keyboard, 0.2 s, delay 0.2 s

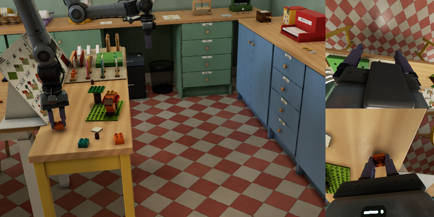R -418 603 1275, 0 100 0, -91 0 -42, 31. L -99 495 2015, 0 100 0, 9 0 -100, 94. Base. Camera 1389, -2 40 92, 100 4 0

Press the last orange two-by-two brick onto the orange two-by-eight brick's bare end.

R> d25 r22 w25 e3 x9
